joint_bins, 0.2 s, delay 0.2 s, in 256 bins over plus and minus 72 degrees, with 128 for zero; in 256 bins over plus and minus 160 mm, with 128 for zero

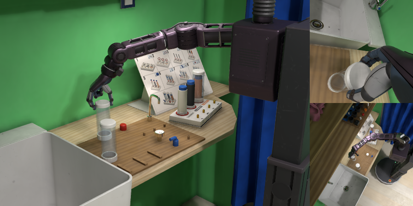R joints 86 -10 -103 47 88 -53 16, 572 171 164, -12 -13 -98, 70 69 -17, 49, tips 12 8 105, 20 70 105, 5 70 105, -8 34 52, -18 33 47. Torso joints 720. Base. Camera -451 1211 733, 56 -75 -36, -80 -60 0

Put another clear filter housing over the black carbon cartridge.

133 144 130 149 128 125 130 109 128 128 128 128 128 128 128 128 128 128 128 127 128 128 127 128 128 128 128
